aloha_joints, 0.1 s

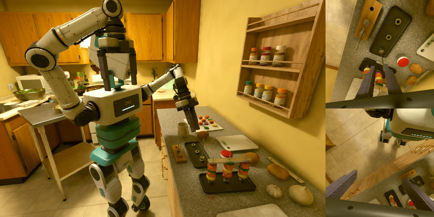R joints 169 24 -128 74 -26 115 -139, 323 -185 1383, 0 0 -100, 0 100 0, 128. L joints 129 30 -115 101 -78 65 -128, 536 99 1115, 41 -11 -90, 27 96 0, 26. Torso joints 391. Base. Camera 779 -590 1487, -51 79 -33, 84 54 -2
[2.245, 0.530, -2.001, 1.766, -1.362, 1.132, -2.240, 0.20, 2.949, 0.411, -2.233, 1.299, -0.447, 2.011, -2.432, 1.00, 0.391, 0.000, 0.000, 0.000]

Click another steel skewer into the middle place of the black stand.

[2.337, 0.579, -2.009, 1.967, -1.357, 1.141, -2.098, 0.20, 2.950, 0.412, -2.233, 1.300, -0.448, 2.010, -2.432, 1.00, 0.391, 0.000, 0.000, 0.000]
